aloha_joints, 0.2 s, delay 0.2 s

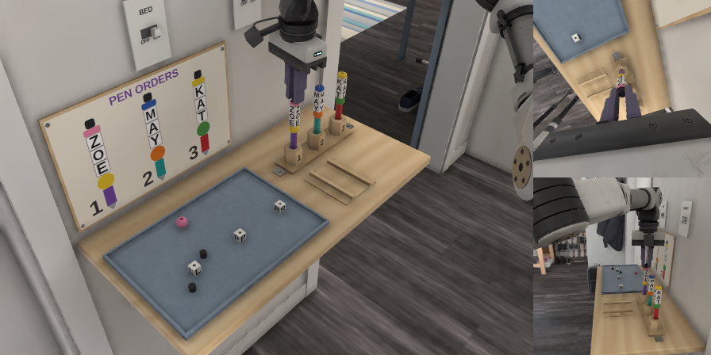R joints 52 114 -81 105 -65 91 155, 701 38 172, 1 0 -100, 98 -18 1, 12. Torso joints 558. Camera 170 684 670, 52 -56 -65, -73 -68 -1
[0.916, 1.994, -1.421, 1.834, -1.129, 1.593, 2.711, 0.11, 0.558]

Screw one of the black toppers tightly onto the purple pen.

[0.916, 1.992, -1.423, 1.837, -1.131, 1.591, 2.708, 0.25, 0.558]
